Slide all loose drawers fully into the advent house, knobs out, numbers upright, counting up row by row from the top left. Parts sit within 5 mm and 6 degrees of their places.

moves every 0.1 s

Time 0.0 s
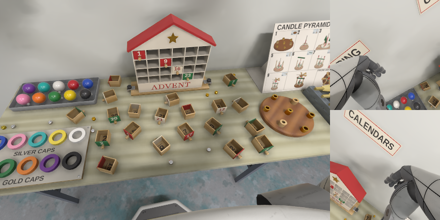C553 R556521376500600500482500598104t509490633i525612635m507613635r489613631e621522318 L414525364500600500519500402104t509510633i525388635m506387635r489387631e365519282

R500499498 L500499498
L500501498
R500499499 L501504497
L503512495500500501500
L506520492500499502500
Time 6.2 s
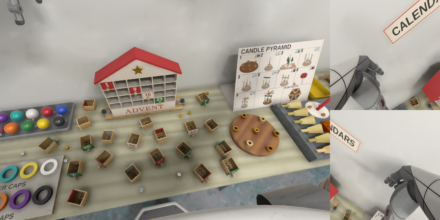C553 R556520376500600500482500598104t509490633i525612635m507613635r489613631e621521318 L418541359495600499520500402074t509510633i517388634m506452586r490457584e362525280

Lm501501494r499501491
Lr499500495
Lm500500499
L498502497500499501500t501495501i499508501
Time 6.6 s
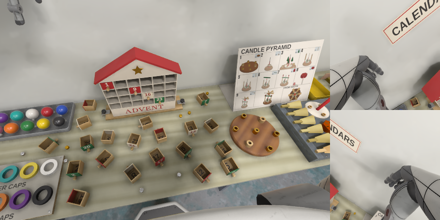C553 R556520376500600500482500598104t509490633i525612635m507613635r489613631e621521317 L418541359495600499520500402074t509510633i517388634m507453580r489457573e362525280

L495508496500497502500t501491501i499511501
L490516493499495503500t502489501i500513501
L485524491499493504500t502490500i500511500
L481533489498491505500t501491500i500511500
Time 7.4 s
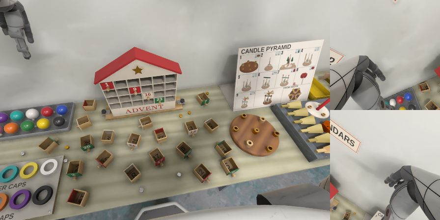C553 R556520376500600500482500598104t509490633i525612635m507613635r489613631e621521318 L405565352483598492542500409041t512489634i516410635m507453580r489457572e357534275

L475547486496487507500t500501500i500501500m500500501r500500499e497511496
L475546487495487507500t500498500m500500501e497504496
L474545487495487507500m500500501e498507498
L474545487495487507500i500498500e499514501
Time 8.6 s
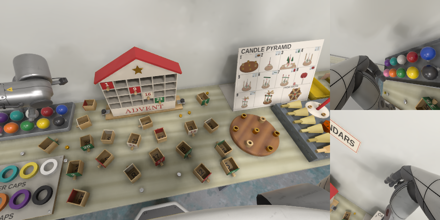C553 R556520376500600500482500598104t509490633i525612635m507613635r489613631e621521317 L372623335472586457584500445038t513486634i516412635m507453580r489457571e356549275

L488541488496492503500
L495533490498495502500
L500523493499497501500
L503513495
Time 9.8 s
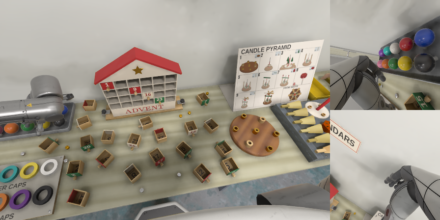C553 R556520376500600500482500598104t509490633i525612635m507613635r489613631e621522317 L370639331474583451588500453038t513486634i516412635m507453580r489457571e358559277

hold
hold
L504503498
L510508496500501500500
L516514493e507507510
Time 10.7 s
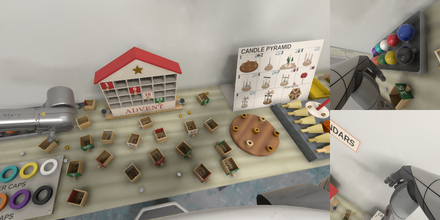C553 R556520376500600500482500598104t509490633i525612635m507613635r489613631e621521317 L378649328473583451587500452037t513486634i516412635m507453580r489457571e362563282

L503522498t501493500i500508500
L500519498t502491500i500510500
L500514499t502491500i500507500
L500507499t501492500i500505500
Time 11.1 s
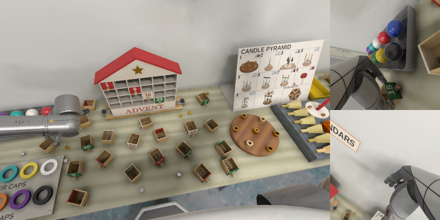C553 R556520376500600500482500598104t509490633i525612635m507613635r489613631e621522317 L379657328472583451587500451026t514479634i516421636m507453580r489457571e364568283

Lt499500499
Lt500496498i501509498m500500498r500500498
Lt500490498i502515497m500500496r500500497
Lt500487498
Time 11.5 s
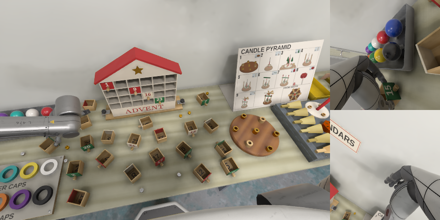C553 R556520376500600500482500598104t509490633i525612635m507613635r489613631e621522317 L379657328472583451587500451025t514480634i517423635m507453578r489456569e364568283

Lt501485497i501514497m500500497r500500497
Lt501484497m500500497r500500497
Lt501485497m500500497
Lt501485497m500500497r500499497
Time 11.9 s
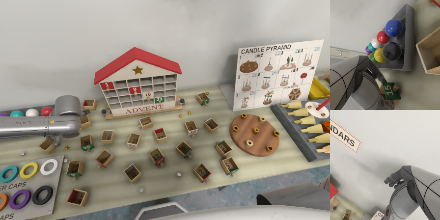C553 R556520376500600500482500598104t509490633i525612635m507613635r489613631e621522317 L379657328472583451587500451024t514479634i516424635m507453574r489456565e364568283

Lt501485497m500500497r500499497
L500498499t501485498m500500497
L500492499t501486498m500500497r500499497
L501484499t501485498m500499497
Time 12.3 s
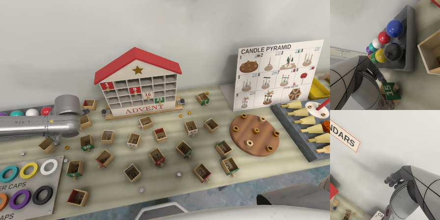C553 R556520376500600500482500598104t509490633i525612635m507613635r489613631e621522317 L379655328472583451587500451025t514479634i516424635m507453570r489455562e364568283

L506475500500504500500t501485497r500499498
L513470501500508499500t501485497r500499499e498481503
L524472503501515499500t501485497m500499499
L533477504501521499500t501485497
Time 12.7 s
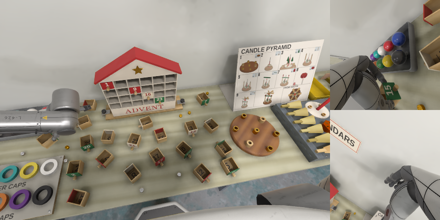C553 R556520376500600500482500598104t509490633i525612635m507613635r489613631e621521318 L384646329468584456581500441025t514479634i516423635m507452568r489454560e362561283

L541484505501526499500t500486497
L545488505501528498500t500486497
L549490506501530498500t500485497e511498515
L552490506501530498500t500485497e514498518
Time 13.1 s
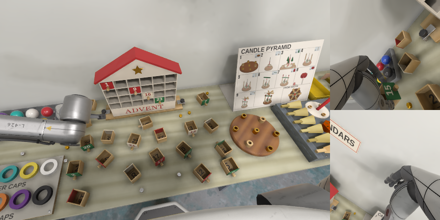C553 R556520376500600500482500598104t509490633i525612635m507613635r489613631e621521318 L404640333453585475547500412025t514479634i516424635m507451568r489454560e365560287

L554490507501529497500t500485497e516499519
L556490507501529497500t500485497e517497520
L556490508500528497500t500485497
L556490508500527497500t500485497i502514497
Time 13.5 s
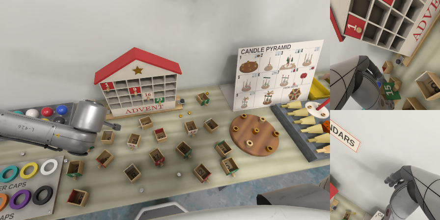C553 R556520376500600500482500598104t509490633i525612635m507613635r489613631e621522317 L427636337450586495509500400025t514479634i516424635m507451568r489454560e372559296

L556490508500526497500t500485497e522498521
L555490508500526497500t500485497e520493520
L554489508499528497500t500485497e520490518
L553489508499529497500t500485497e515490514
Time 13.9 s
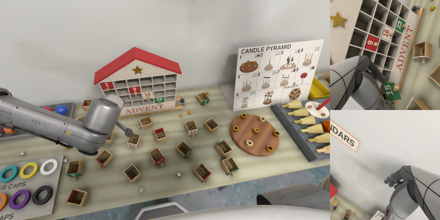C553 R556520376500600500482500598104t509490633i525612635m507613635r489613631e621522317 L449632341454588513471499404025t514479634i516424635m507451568r489454560e380557304

L548491507499530497500t500485497e512491510
L542492506499530497500t500485497e507489506
L534492505499530497500t500485497e500486501
L527494504498530497500t500485497e495486497
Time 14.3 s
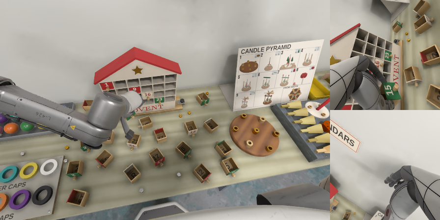C553 R556520376500600500482500598104t509490633i525612635m507613635r489613631e621521317 L467628345465589529434499425025t514479634i516424635m507451568r489454560e384552307

L519496503498529497500t500485497e490486493
L513496503498528497500t500485497e487485492
L508497505498524497500t500485497e489486492
L505497507498519498500t500485497e494487495
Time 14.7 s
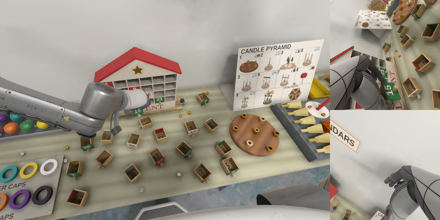C553 R556520376500600500482500598104t509490633i525612635m507613635r489613631e621521317 L473627347480591537411499454025t514479634i516424635m507451568r489454560e381545305

L502498509499513498500t500485498e496490497
L501498509499508499500t500485498e499494499
L500499506499504499500t500485497e500497500
L499499502t500485497e500498500
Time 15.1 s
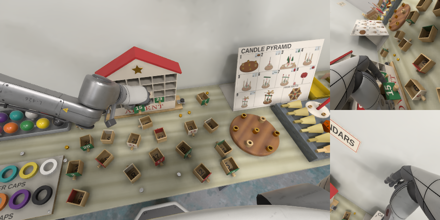C553 R556520376500600500482500598104t509490633i525612635m507613635r489613631e621522317 L474627350485592537407499464025t514479634i516423635m507451568r489454560e381543304

Lt500485497
Lt500486497
Lt500486497
Lt500485497
Lt500485497
L499500499t500485497
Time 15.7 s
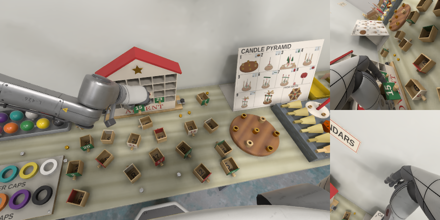C553 R556520376500600500482500598104t509490633i525612635m507613635r489613631e621521317 L474627350485592537407500464025t514479634i516424635m507451568r489454560e380542304

Lt500485497
Lt500485497
Lt500485497
Lt500485497
L499499500501500500500t500485497
L500500503502501500500t500485497
L499500507t500485497
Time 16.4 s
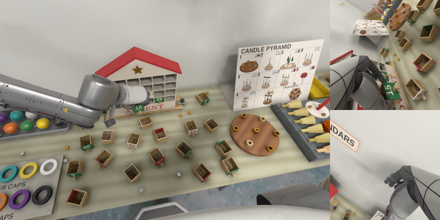C553 R556520376500600500482500598104t509490633i525612635m507613635r489613631e621521317 L474627351485591538407500464025t514479634i516423635m507451568r489454560e380543304

L499500509t500485497
L498499508t500485497
L498499506t500485497
L499498503501500500500t500485497
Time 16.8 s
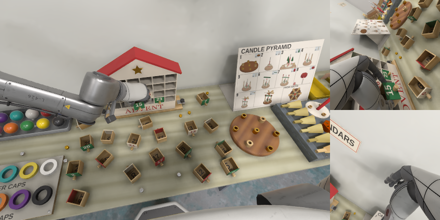C553 R556520375500600500482500598104t509490633i525612635m507613635r489613631e621521317 L473627355485591539407500464025t514479634i516423635m507451568r489454560e381542305

L500497502t500485497
L499498500503503501500t500485497
L497500499506507502500t500485497
L496503499509509503500t500486498
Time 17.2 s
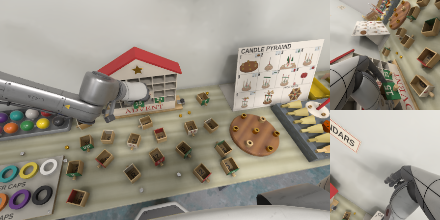C553 R556520375500600500482500598104t509490633i525612635m507613635r489613631e621521317 L473627355486589543405500468025t514479634i516424635m507451568r489454560e380543304

L495504500510510503500t500486498
L495503501509509502500t499486498
L495503503506506501500t500484497
L496502506503503500500t500484497
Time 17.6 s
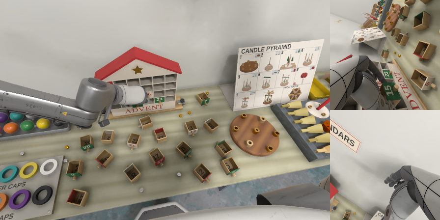C553 R556520376500600500482500598104t509490633i525612635m507613635r489613631e621521317 L472628357489583555402500480026t514479634i516424635m507451568r489454560e377547302

L497501510t500485497
L497500511t500485497
L498499511t500485497
L498499508t500485497
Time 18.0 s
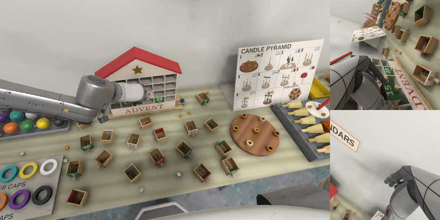C553 R556520376500600500482500598104t509490633i525612635m507613635r489613631e621521317 L470629362489582556402500481026t514479634i516424635m507451568r489454560e378548302

Lt500485497
Lt500485497
Lt500485497
Lt500485497
Lt500493499i501507499
Lt500500501i500501500
